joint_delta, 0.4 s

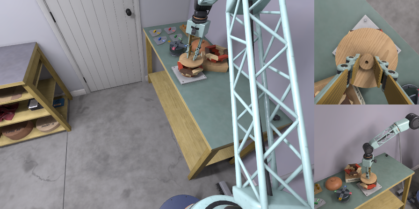R joints -3 57 65 0 59 -145, 1022 50 169, 0 0 -100, 53 85 0, 35. Torso joints 222. Base. Camera 55 217 795, 62 6 -78, 9 -100 0

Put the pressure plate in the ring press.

R500511506500482500466 B500500500
